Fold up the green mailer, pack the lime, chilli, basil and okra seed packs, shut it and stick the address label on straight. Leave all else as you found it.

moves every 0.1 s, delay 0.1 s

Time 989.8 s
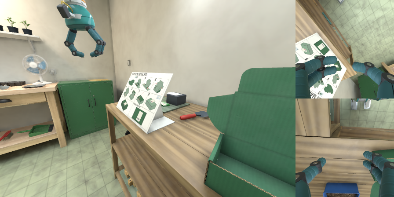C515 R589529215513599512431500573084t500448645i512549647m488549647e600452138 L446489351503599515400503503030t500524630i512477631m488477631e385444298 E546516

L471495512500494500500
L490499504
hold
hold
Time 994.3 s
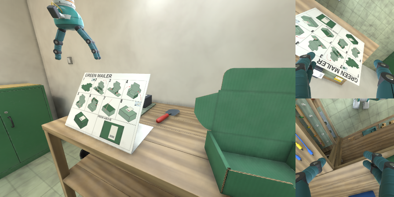C515 R590529215513598512431500573084t500448645i512549647m488549647e603452139 L433487356502599514400503493126t500575645i512426646m488426647e383443291 E546516

B494540453
B494538455
B494537456
B494536457
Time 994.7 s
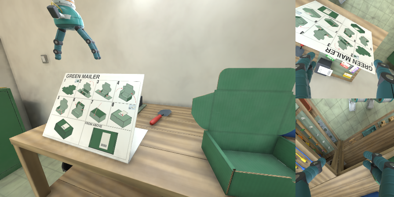C515 R590529215513598512431500573084t500448645i512549647m488549647e603452139 L433487356502599514400503493126t500575645i512426646m488426647e383443291 E546516

B494535458
B495533461
B495531463
B495528466
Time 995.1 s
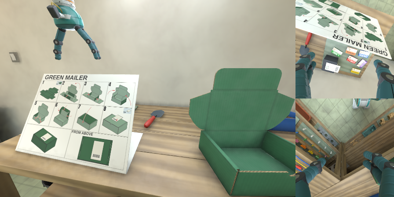C515 R590529215513598512431500573084t500448645i512549647m488549647e600452138 L433487356502599514400503493126t500575645i512426646m488426647e382443294 E546516

B495526469
B496523472
B496521475
B497518478
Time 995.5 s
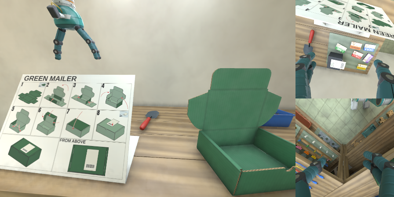C515 R590529215513598512431500573084t500448645i512549647m488549647e602452139 L433487356502599514400503493126t500575645i512426646m488426647e383443292 E546516

B497515482
B498512485
B498509489
B499506493
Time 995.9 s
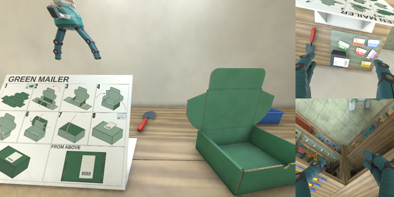C515 R590529215513599512431500573084t500448645i512549647m488549647e601452138 L433487356502599514400503493126t500575645i512426646m488426647e382443293 E546516

B499503496
hold
hold
hold
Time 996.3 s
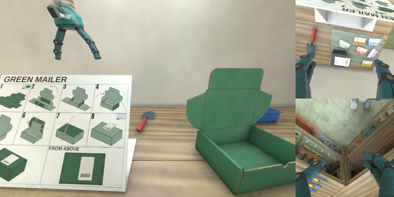C515 R590529215513599512431500573084t500448645i512549647m488549647e600452138 L433487356502599514400503493126t500575645i512426646m488426647e382443293 E546516

hold
L500504502500501500500t500499500i500501500m500501500
L500520507498505501500t500490500i500510500m500509500
L501538514496510501500t500488500i500513500m500512500
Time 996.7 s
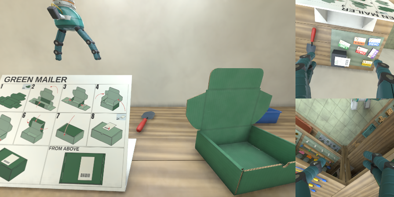C515 R590529215513599512431500573084t500448645i512549647m488549647e600452138 L433488357502599514400503495126t500575645i512427646m488427647e382443293 E546516

L502547518496512501500t500489500i500512500m500511500
L502549518496513501500t500498500i500501500m500501500
L501549518496513501500t500490502i500508502m500507502
L501548518496512501500t500500499i500501500m500502500
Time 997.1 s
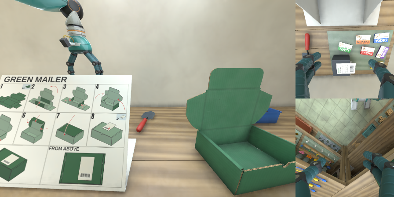C515 R590529215513599512431500573084t500448645i512549647m488549647e600452138 L433509364502600507401501513109t500564646i512438647m488437647e386444300 E546516

L501549518496512502500t500499499m500503499
L502549518496512502500t500502499i500499499m500498499
L502548517498509501500t500487502i500510501m500508501
L501543516499505500500t500499500i500500499m500500499
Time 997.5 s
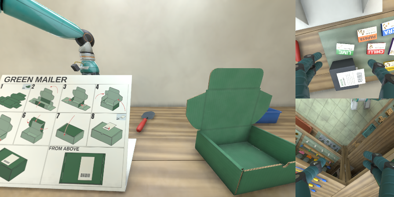C515 R590529215513599512431500573084t500448645i512549647m488549647e600452138 L434530372500600500405500530103t500561646i512441647m488440647e393449311 E546516

L500526509m500500499
L500509503i500495499
Li500497500
Lm500499500
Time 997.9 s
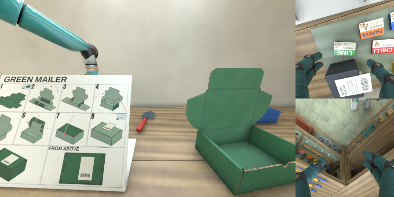C515 R590529215513599512431500573084t500448645i512549647m488549647e600452138 L434539375500600500406500533101t500560646i512442646m488441646e398454316 E546516

hold
hold
L501499500
hold
hold
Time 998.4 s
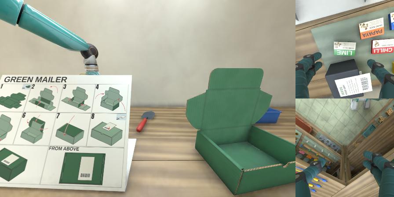C515 R590529215513599512431500573084t500448645i512549647m488549647e600452138 L434539375500600500406500533102t500560646i512440647m488440646e398454316 E546516

hold
L500520500
L499540500
L499548499
L499544500
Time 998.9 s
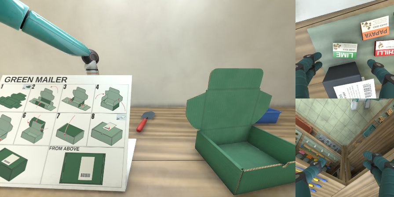C515 R590529215513599512431500573084t500448645i512549647m488549647e600452138 L434548375500600500406500533102t500560646i512440647m488440646e399456318 E546516

L499537499
L499527499
L500513500
L500504500
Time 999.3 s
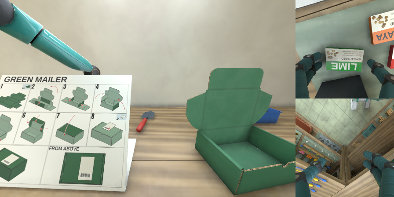C515 R590529215513599512431500573084t500448645i512549647m488549647e600452138 L434563375500600500406500533102t500560646i512440647m488440646e403462322 E546516

hold
Lt500495500i500504500m500505500
Lt500487500i500512500m500513500
L500502500
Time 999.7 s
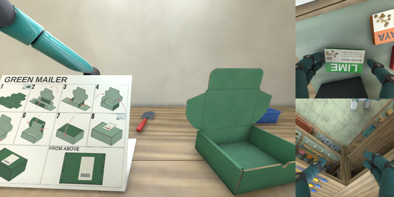C515 R590529215513599512431500573084t500448645i512549647m488549647e600452138 L434564375501600500406501533101t500560645i512441646m488441646e403463322 E546516

Li500513500m500513500
Li500513500m500512500
Lt500495500i500506500m500506500
Lt500505500i500501500m500502500
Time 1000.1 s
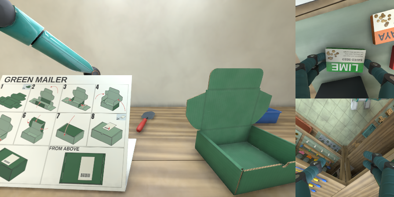C515 R590529215512599512431500573084t500448645i512549647m488549647e600452138 L434564375500600500406500533082t500551645i512452646m488452646e403463322 E546516

Lt500500501i500504501m500504501
Lt500493501i500508501m500508501
Lt500484500i500515500m500515500
hold
Lm500515499
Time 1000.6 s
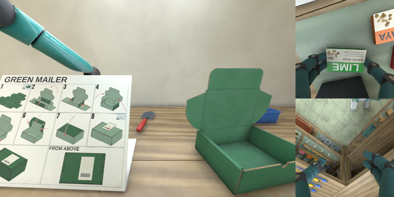C515 R590529215513599512431500573084t500448645i512549647m488549647e600452138 L434564375501600500406501533081t500551646i512453647m488453646e403463322 E546516

Li500514499
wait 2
L499481500
L500460500
L505445501
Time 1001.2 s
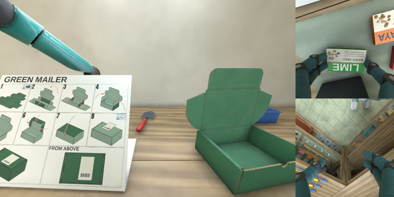C515 R590529215512599512431500573084t500448645i512549647m488549647e600452138 L434563375500600500406501533079t500551646i512455646m488455646e402461322 E546516

L508445499
L517449496
L528454491
L537463486
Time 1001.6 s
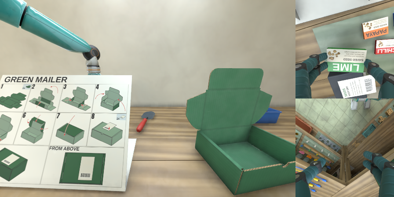C515 R590529215513599512431500573084t500448645i512549647m488549647e600452138 L438538374500600500406500533079t500551646i512455646m488456646e398454317 E546516

L543470483500498500500
L546475481500496500500
L548477480500495500500e516500511
L547479480499495501500e520500513
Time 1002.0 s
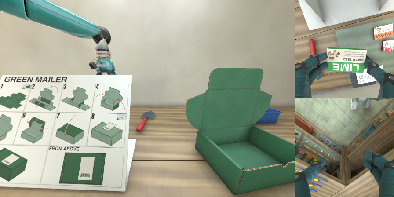C515 R590529215513599512431500573084t500448645i512549647m488549647e600452138 L456524367500600501405500530079t500551646i512455646m488456646e401453318 E546516

L547478480499495500500e523500514
L547480480499494500500e526501515
L548477480500494500500
L548478480500495500500
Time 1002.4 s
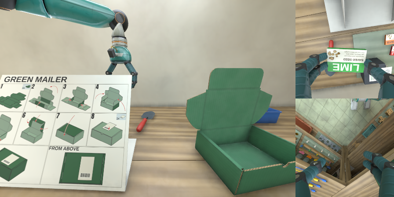C515 R590529215512599512431500573084t500448645i512549647m488549647e600452138 L474516359500600500403500523079t500551646i512455646m488456646e410453324 E546516

L548479480500495500500
L548479478500495500500
L546482475500495500500e537495509
L544486470500495500500e536493506
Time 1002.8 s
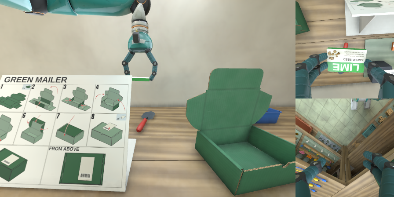C515 R590529215513599512431500573084t500448645i512549647m488549647e600452138 L495506350499600500401499515079t500551646i512455646m488456646e425453330 E546516

L541490465500494500500
L538494459500494499500
L534500456500495499500
L532503455500495500500
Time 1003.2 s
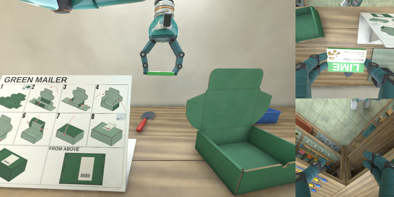C515 R590529215513599512431500573084t500448645i512549647m488549647e600452138 L513501336499600500400499507079t500551646i512455646m488456646e441450332 E546516

L532506455500495500500e536497498
L536512460499495500500e540499497
L540518468499495499500
L543526479500495500500
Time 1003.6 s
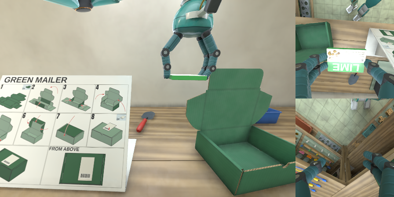C515 R590529215513598512431500573084t500448645i512549647m488549647e600452138 L530503315500600500400500498079t500551646i512455646m488456646e457450331 E546516

L545528488500494499500
L545534495500494499500
L545535500500495499500
L544536502500496499500
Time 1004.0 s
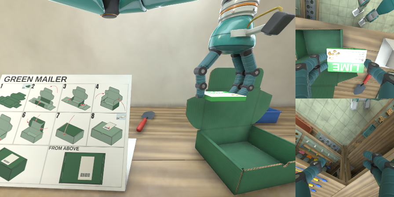C515 R590529215513599512431500573084t500448645i512549647m488549647e600452138 L549515309500600500401500490079t500551646i512455646m488456646e476456328 E546516

L543537503500497499500
L539540504e536522479
L535544505e533524478
L525548506501500499500
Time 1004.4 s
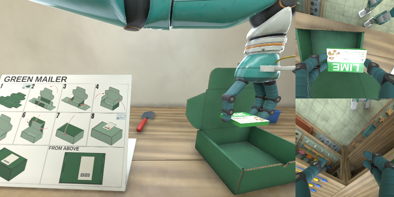C515 R590529215513599512431500573084t500448645i512549647m488549647e600452138 L567532309499600499401499485079t500551646i512455646m488456646e493466320 E546516

L514555505
L507554505
L503551503
L500542501
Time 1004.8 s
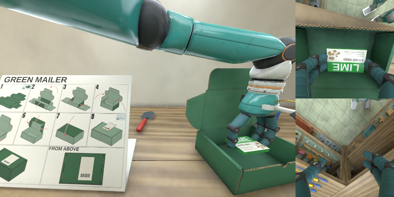C515 R590529215513599512431500573084t500448645i512549647m488549647e600452138 L575554311500600500401499485079t500551646i512455646m488456646e502480313 E546516

L500529500
L500515500
hold
hold
